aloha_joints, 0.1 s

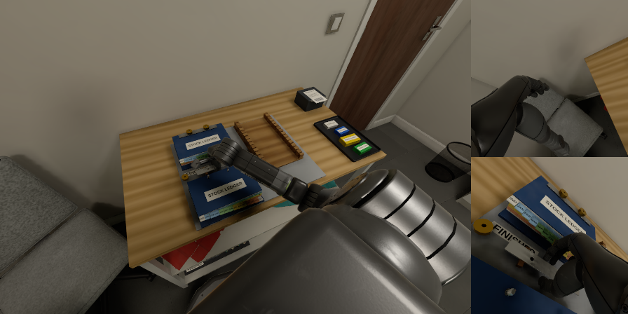R joints 12 29 -20 102 8 -72 38, 479 -281 31, 2 -3 -100, 97 -23 2, 29, tips 15 25 124, 23 68 125, 6 69 125, -10 40 67, -21 39 60. L joints 86 34 -50 97 58 -106 47, 525 173 441, 0 0 -100, -100 0 0, 96, tips 15 12 123, 21 -106 124, 4 -106 125, -13 -107 122, -28 -104 102. Torso joints 375. Base. Head -38 50. Camera 54 -48 662, 50 -40 -77, -62 -79 0
[1.508, 0.586, -0.875, 1.693, 1.006, -1.848, 0.819, 1.00, 0.015, 0.012, 0.123, 0.021, -0.106, 0.124, 0.004, -0.106, 0.125, -0.013, -0.107, 0.122, -0.028, -0.104, 0.102, 0.218, 0.507, -0.349, 1.775, 0.142, -1.255, 0.658, 0.30, 0.015, 0.025, 0.124, 0.023, 0.068, 0.125, 0.006, 0.069, 0.125, -0.010, 0.040, 0.067, -0.021, 0.039, 0.060, 0.375, 0.000, 0.000, 0.000, -0.664, 0.873]

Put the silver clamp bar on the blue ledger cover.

[1.508, 0.586, -0.874, 1.694, 1.006, -1.848, 0.820, 1.00, 0.015, 0.012, 0.123, 0.021, -0.106, 0.124, 0.004, -0.106, 0.125, -0.013, -0.107, 0.122, -0.028, -0.104, 0.102, 0.215, 0.510, -0.336, 1.771, 0.164, -1.255, 0.658, 0.30, 0.015, 0.026, 0.124, 0.023, 0.068, 0.125, 0.006, 0.068, 0.125, -0.010, 0.040, 0.067, -0.021, 0.039, 0.059, 0.375, 0.000, 0.000, 0.000, -0.664, 0.873]
